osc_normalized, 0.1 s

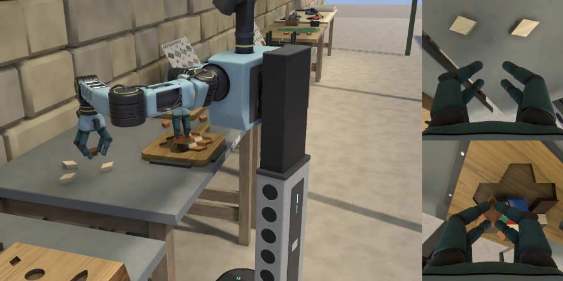R 296 45 87, 0 -1 -100, 72 -69 1, 5, tips 19 -11 130, 19 11 130, -19 12 130, -19 -11 130. L 393 391 114, 0 0 -100, -29 -96 0, 32, tips 18 24 132, 19 -24 131, -19 -24 131, -19 23 131. Base. Camera -699 1342 672, 52 -78 -35, -84 -55 -1

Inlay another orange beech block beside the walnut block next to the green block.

[-0.012, 0.029, -0.012, 0.000, 0.000, 0.000, 1.00, 0.000, 0.000, 0.000, 0.000, 0.000, 0.000, 0.000, 0.000, 0.000, 0.000, 0.000, 0.000, 0.000, 0.000, 0.000, 0.000, 0.000, 0.000, 0.43, 0.000, 0.000, 0.000, 0.000, 0.000, 0.000, 0.000, 0.000, 0.000, 0.000, 0.000, 0.000, 0.000, 0.000, 0.000]
